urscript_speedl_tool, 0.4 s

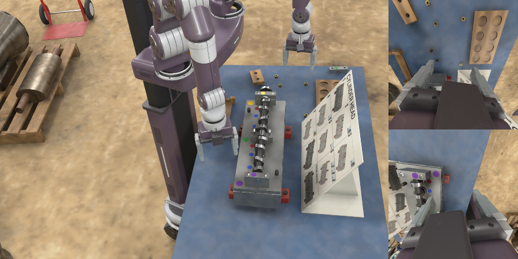R -42 965 887, 0 100 0, -99 0 -12, 94. L 284 1003 1346, 0 100 0, 93 0 -37, 91. Base. Camera 1196, -8 69 72, 99 12 0

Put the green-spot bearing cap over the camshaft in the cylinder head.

speedl(in_tool([0.000, 0.000, 0.000, 0.00, 0.00, 0.00]), a=5) # right
rq_move(0) # right
speedl(in_tool([0.191, 0.107, 0.082, 0.01, 0.00, -0.25]), a=5) # left
rq_move(8) # left
set_base([0.000, 0.000, 0.000])
